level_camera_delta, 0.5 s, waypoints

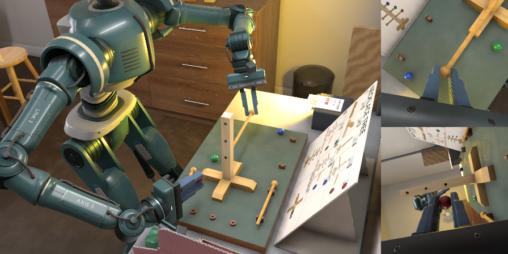R -26 725 779, 74 2 68, -1 100 -1, 22. L 140 716 1066, 13 88 -45, -99 16 2, 16. Base. Camera 853, -4 58 81, 100 6 0

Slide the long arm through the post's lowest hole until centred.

R500500500500500500478 L486501474500500500485 B500500500
